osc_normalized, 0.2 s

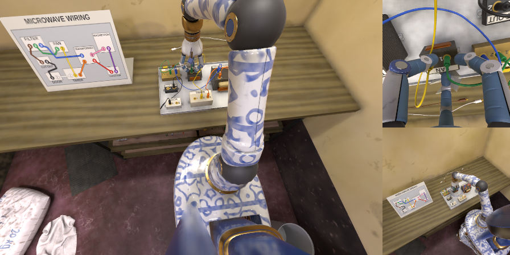R 544 74 930, -1 0 -100, 66 75 0, 30, tips 0 -23 147, 20 12 146, -20 11 147. Base. Head -7 66. Camera -1 144 1455, 41 -5 -91, -12 -99 0

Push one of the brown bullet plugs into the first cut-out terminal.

[0.000, 0.000, 0.000, 0.000, 0.000, 0.000, 0.58, 0.000, 0.008, 0.000, -0.013, -0.006, -0.001, 0.008, -0.003, -0.002, 0.000, 0.000, 0.000, 0.000, 0.000]
